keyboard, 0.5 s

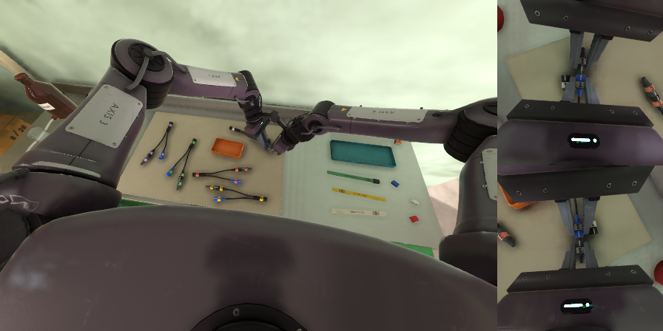R 102 607 399, -35 90 27, 56 -3 83, 15. L 67 607 423, 33 91 -26, -55 -3 -84, 16. Base. Camera 628, 0 89 45, 100 0 0

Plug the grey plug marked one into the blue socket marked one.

R> a15 w9 x15 L> d12 s9 x16
